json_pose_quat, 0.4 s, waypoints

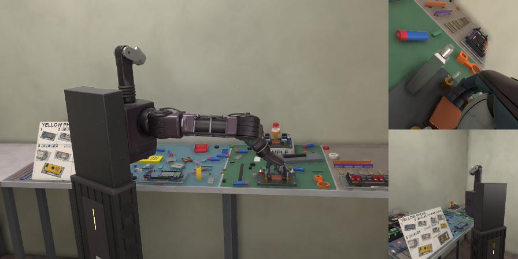R 479 -409 26, 0 -3 -100, 51 -86 2, 40, tips 13 12 105, 20 65 105, 5 64 105, -9 36 47, -18 35 43. Base. Camera -914 -1178 669, 73 64 -26, 65 -76 -5
{"arm": {"position": [0.479, -0.409, 0.026], "rotation": [0.014, 0.964, 0.265, -0.003], "gripper": 0.040, "thumb": [0.013, 0.012, 0.105], "index": [0.020, 0.065, 0.105], "middle": [0.005, 0.064, 0.105], "ring": [-0.009, 0.036, 0.047], "little": [-0.018, 0.035, 0.043]}, "base": [0.000, 0.000, 0.000]}

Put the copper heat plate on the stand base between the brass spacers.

{"arm": {"position": [0.478, -0.409, 0.026], "rotation": [0.013, 0.964, 0.265, -0.004], "gripper": 0.081, "thumb": [0.013, -0.010, 0.104], "index": [0.020, 0.085, 0.105], "middle": [0.005, 0.088, 0.105], "ring": [-0.009, 0.035, 0.051], "little": [-0.018, 0.033, 0.047]}}
